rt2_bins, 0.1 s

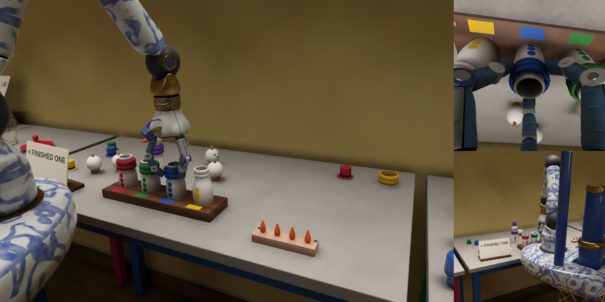R 304 -267 90, 3 -1 -100, 72 70 1, 47, tips 0 -31 146, 27 15 147, -28 16 146. Base. Camera -470 -479 392, 94 10 -31, 9 -99 -4

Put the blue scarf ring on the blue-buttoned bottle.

0 128 128 129 128 128 128 164 128 128 128 130 129 128 126 129 128 128 128 128
